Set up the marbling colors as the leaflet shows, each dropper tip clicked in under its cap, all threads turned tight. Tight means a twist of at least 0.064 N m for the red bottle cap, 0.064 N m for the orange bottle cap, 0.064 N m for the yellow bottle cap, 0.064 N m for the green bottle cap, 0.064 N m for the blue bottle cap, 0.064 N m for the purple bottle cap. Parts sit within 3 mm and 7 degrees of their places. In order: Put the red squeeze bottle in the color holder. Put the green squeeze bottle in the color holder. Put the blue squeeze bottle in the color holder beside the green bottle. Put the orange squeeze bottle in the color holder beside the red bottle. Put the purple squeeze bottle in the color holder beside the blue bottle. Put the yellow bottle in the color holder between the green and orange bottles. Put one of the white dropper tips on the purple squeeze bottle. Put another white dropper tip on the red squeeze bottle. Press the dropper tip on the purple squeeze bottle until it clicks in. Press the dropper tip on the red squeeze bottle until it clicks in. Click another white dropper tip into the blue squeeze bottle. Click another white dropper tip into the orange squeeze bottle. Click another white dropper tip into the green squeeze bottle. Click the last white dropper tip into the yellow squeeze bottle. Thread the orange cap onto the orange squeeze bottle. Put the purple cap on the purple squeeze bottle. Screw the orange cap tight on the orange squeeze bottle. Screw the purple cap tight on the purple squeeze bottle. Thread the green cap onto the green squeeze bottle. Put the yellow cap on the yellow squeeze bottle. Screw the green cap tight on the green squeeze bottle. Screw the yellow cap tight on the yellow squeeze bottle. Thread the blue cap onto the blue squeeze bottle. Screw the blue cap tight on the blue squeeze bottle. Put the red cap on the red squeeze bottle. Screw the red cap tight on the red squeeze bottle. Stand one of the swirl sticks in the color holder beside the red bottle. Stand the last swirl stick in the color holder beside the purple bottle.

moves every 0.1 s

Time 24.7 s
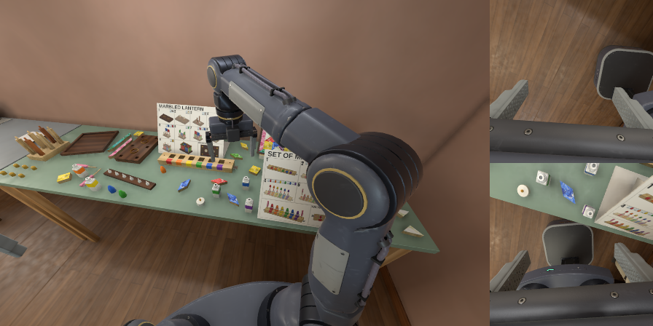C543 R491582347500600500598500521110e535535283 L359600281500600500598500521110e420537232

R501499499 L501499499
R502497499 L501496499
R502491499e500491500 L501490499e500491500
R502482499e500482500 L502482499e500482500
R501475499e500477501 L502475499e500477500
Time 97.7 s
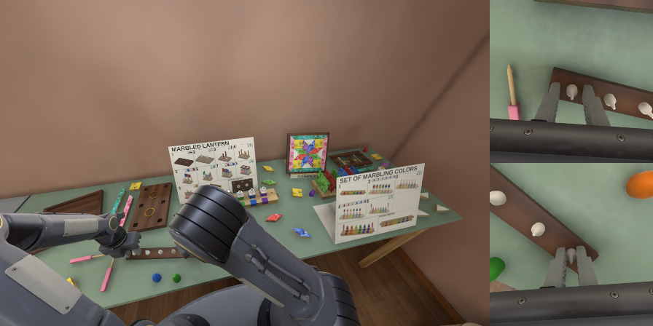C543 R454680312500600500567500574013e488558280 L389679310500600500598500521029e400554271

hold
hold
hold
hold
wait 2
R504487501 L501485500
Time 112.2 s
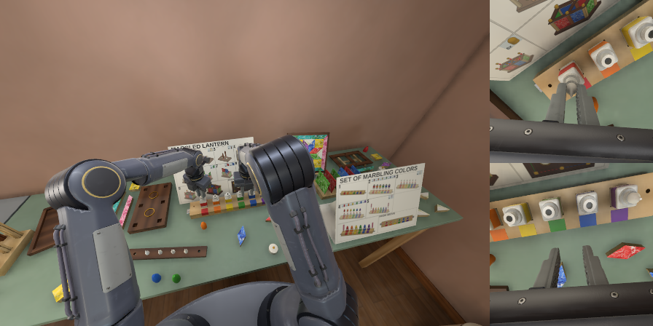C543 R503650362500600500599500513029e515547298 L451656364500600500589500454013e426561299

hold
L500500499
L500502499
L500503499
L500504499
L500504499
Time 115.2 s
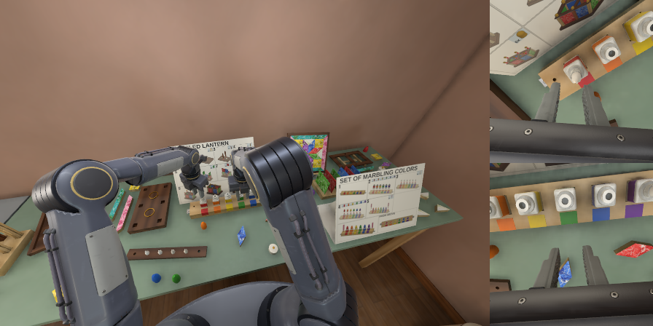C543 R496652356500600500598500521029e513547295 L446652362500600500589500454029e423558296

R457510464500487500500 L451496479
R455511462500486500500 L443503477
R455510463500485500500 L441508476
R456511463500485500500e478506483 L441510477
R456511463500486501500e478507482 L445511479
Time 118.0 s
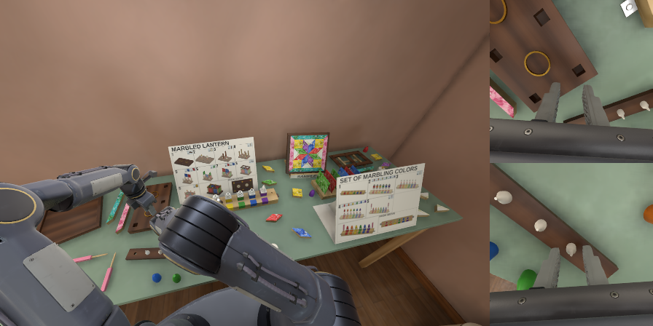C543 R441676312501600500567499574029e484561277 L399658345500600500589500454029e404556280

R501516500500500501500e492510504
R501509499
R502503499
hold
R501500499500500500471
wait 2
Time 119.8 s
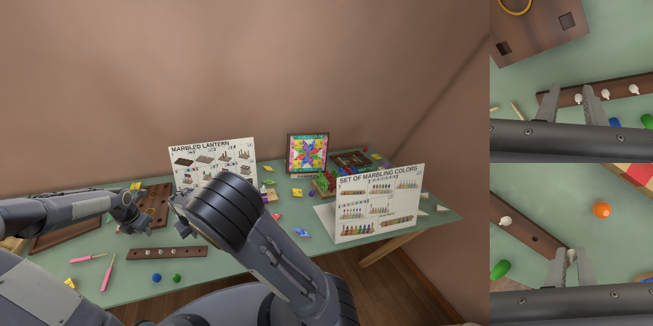C543 R455664325499600500571501571013e494553283 L401664321500600500598500478029e405549268

R545478541500512500500e523488514 L504508459500487500500
R547480542500515499500e521491514 L503505470500491500500
R546481541500516499500 L502502485
R546482542501517500500 L502500495499499500500
R547483543501518500500 L501499499
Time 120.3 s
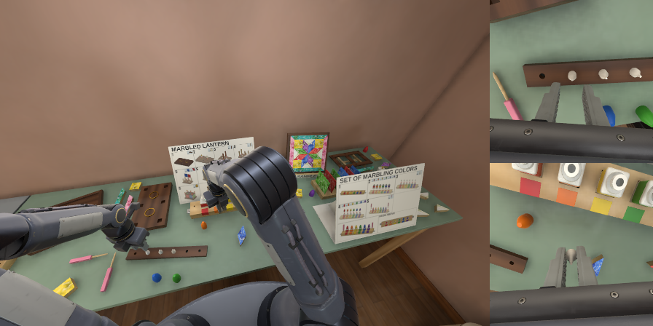C543 R476655345500600500586500551013e506548291 L402666311500600500599500489029e407546262

R547485542500518500500
R547489542500517500500
R548493542500516500500e512507523
R546499541500515500500
R540504536501512500500
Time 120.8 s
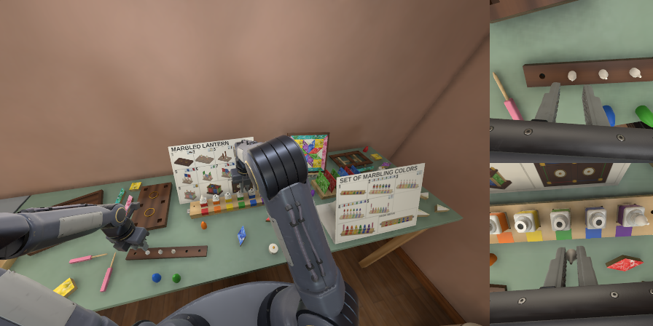C543 R502650369500600500598500521013e514550303 L402666311500600500599500489029e407546262

R531508528501509500500
R521509518501505500500
R511506509
hold
hold
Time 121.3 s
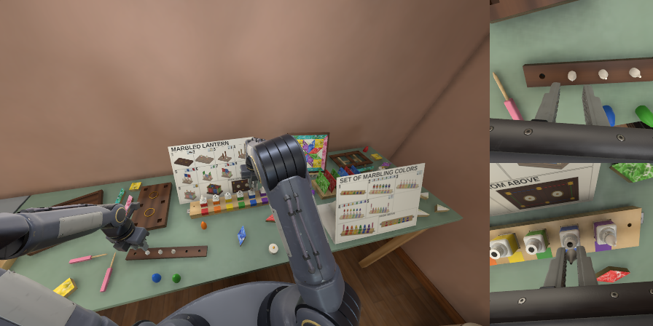C543 R510654376500600500599500515013e517554310 L402666311500600500599500489029e407546262

hold
hold
hold
R500500499
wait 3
L501508499
L502517499
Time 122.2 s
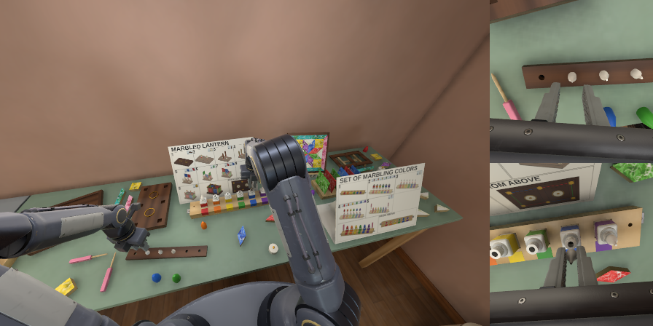C543 R510654376500600501599500515013e517554310 L402668311500600500599500489029e406546263

L502523499
L501524499
L501522499
L501516499
L501508499
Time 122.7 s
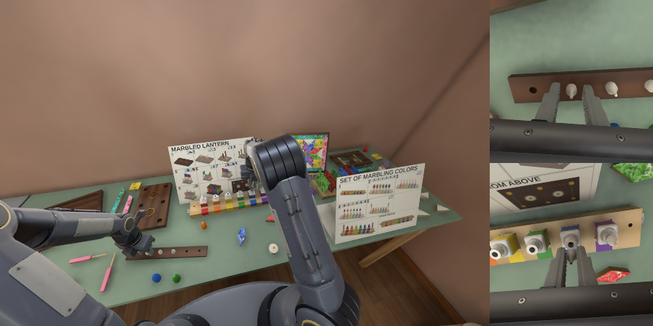C543 R510654376500600501599500515013e517554309 L402679311500600500599500489029e404551272

L501503499
hold
L500499500500500500471
hold
hold
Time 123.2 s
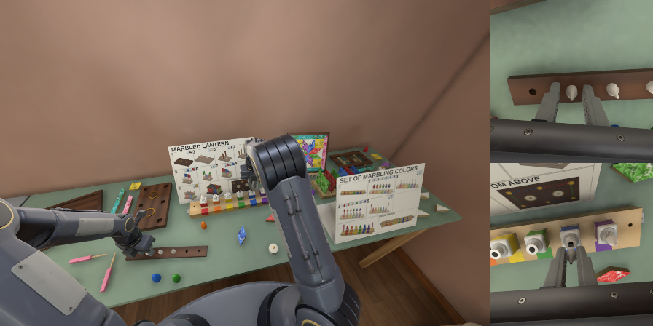C543 R510654376500600501599500515013e517554309 L402679311500600500599500489029e403552273

L501499499
hold
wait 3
R501500499
R500503499
R500505499
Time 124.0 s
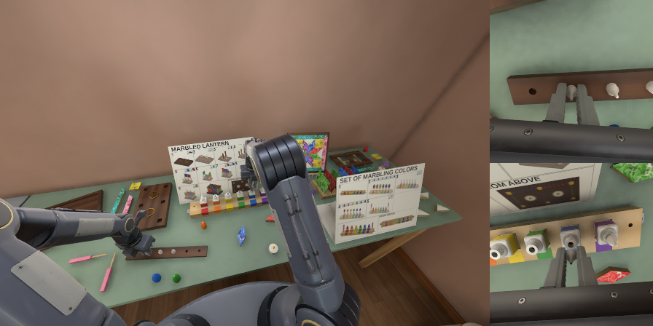C543 R510654376500600501599500515013e517554310 L402679311500600500599500489013e403552272

R500506500
R501505500
R501505499
R501504499500500500500
R500504499
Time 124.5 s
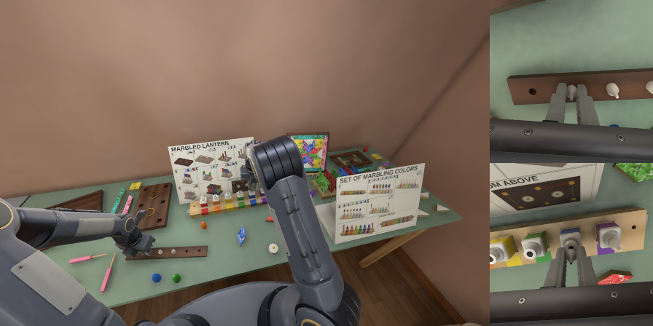C543 R509657376500600500599500515013e516555311 L402679311500600500599500489013e403552272

R500505499
R501505499
R501505499
R501505499
R501506499
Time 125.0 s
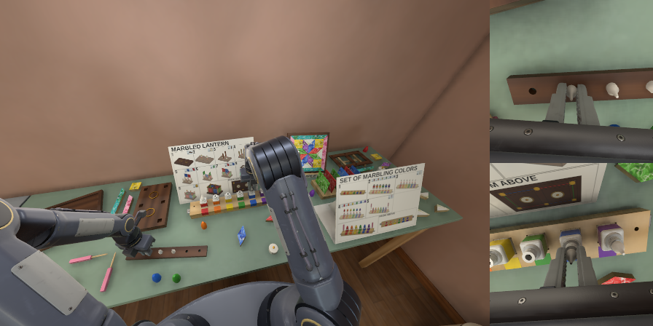C543 R509659377500600501599500515013e516556312 L402679311500600500599500489013e403552273

R501508499
R501509499
R501510499
R501509499
R501500500
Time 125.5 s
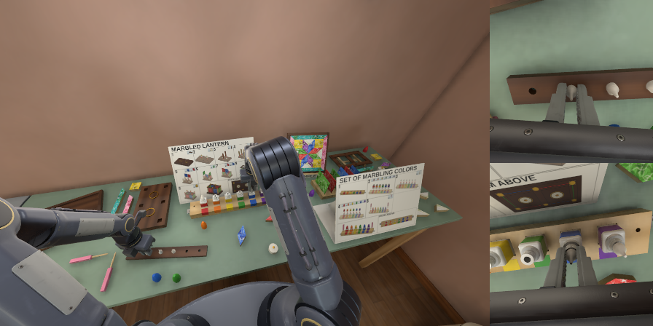C543 R509661377500600501599500515013e516557313 L402679311500600500599500489013e403552273

R501500499
hold
hold
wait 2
R501500499500500500516
hold
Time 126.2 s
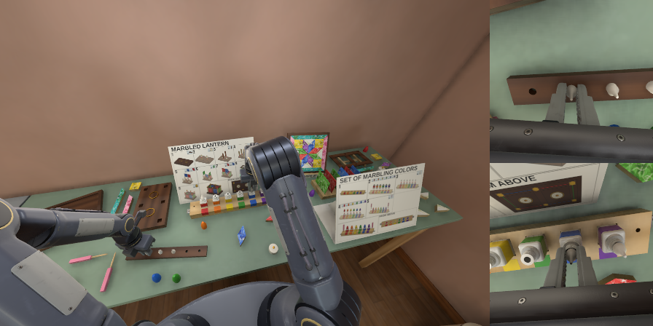C543 R509660377500600501599500515013e516557312 L402679311500600500599500489013e403552273

R501500498
hold
hold
hold
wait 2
R501490500 L501486501
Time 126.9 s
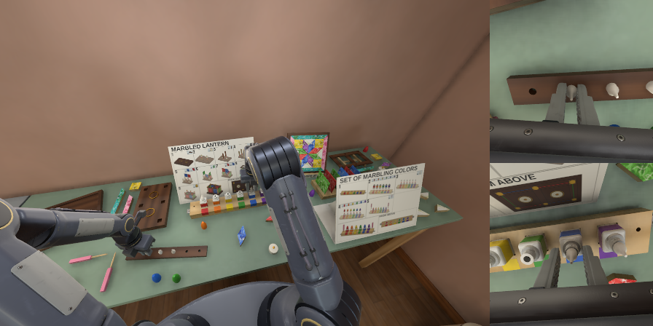C543 R509661376500600500599500515029e516557312 L402679311500600500599500489013e403552272

R501481500 L502473503
R502476499 L505469507
R502476499 L510472512500501500500
R501478500 L521475520500503500500
R500483499 L533479526500504500500
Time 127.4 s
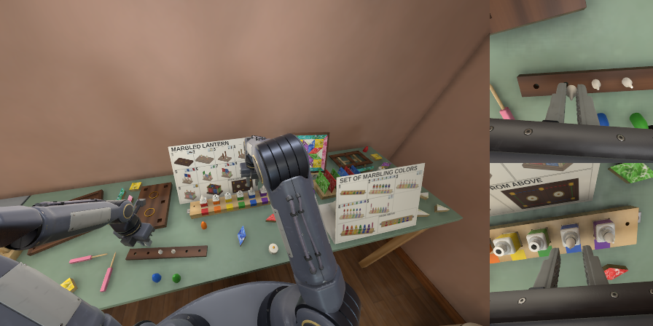C543 R510650377500600501599500515029e518552309 L406665316500600500599500487013e408546266

R500490499 L545482532500506500500
R500496499 L552484535500507500500
L554486536500507500500
L555487536500507500500
L556487537500508500500
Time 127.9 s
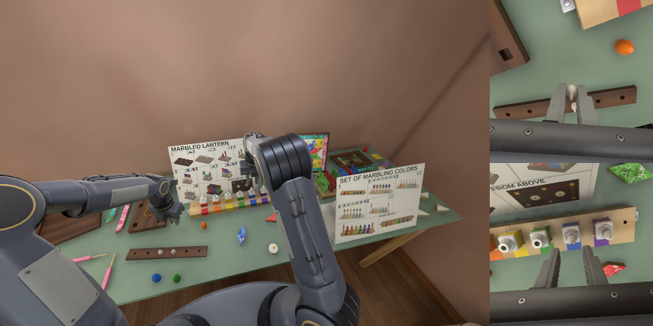C543 R509647377500600500599500515029e518552307 L432657334500600499597500476013e416547277

L555488537500508500500
L555489539500508499500
L552491540500509499500
L546493541501509500500
L539496541501509500500
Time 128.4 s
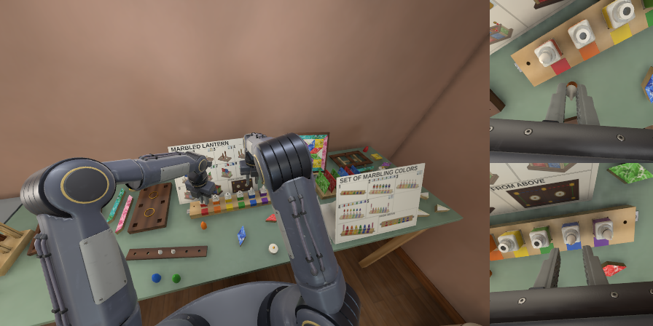C543 R509647376500600500599500515029e518552307 L457653353500600498593499463013e429555294

L524501535501508500500
L509505526500506500500
L501503513
L499501504
hold
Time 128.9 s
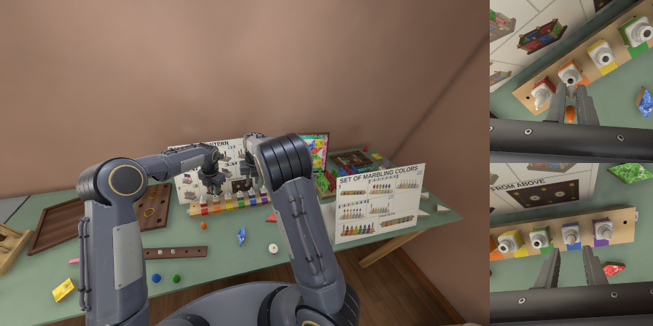C543 R509647376500600500599500515029e518551307 L465654367500600499588500453013e435562303

hold
hold
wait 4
L500500499
L500502499
L500503499
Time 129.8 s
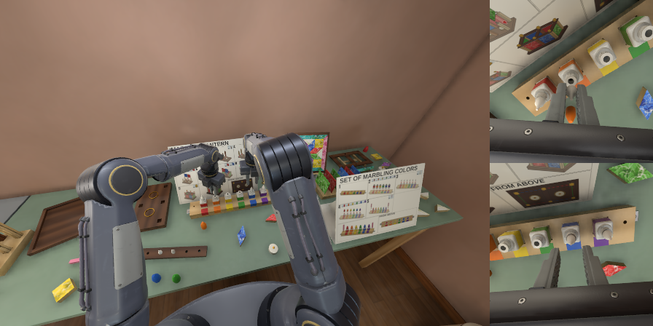C543 R509647376500600500599500515029e518551307 L465654367500600499588500453013e435562303

L500504499
L500503499
L499503500
L499504500501500499500
L500504499
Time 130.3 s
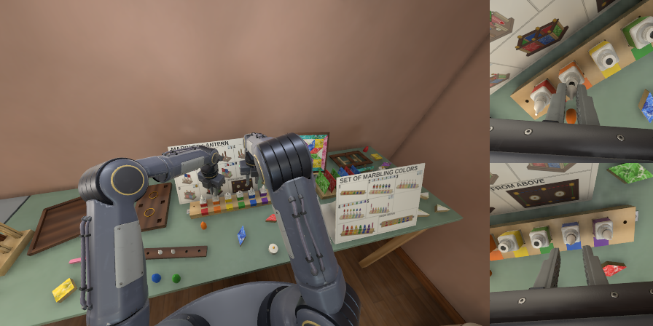C543 R509647376500600500599500515029e518551307 L465657367500600499588499453013e434563304

L500504498
L500504499
L500505499
L500505499
L500505499
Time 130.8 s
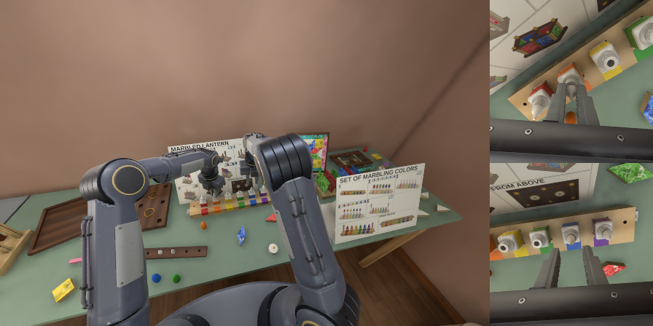C543 R509647376500600500599500515029e518551307 L465659367501600500588499453013e434564304

L500506499
L500507499
L500509499
L500510499
L499511498
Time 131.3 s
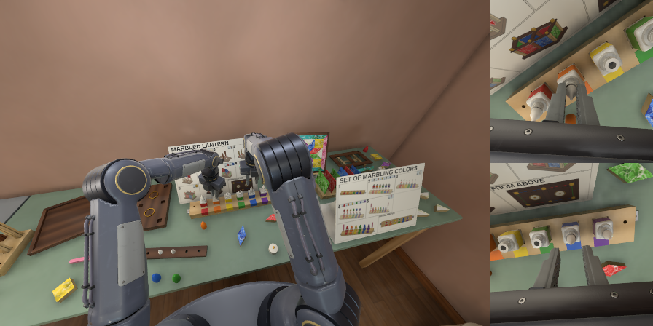C543 R509647377500600500599500515029e518552308 L465661368500600500588499453013e434565306

L499509498
L500499499
hold
hold
hold
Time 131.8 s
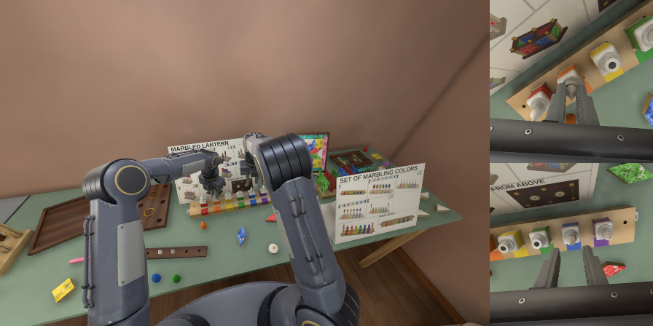C543 R509647376500600500599500515029e518552307 L465660367500600499588499453013e435565305

hold
L500500499
L500500499500500500516
hold
hold
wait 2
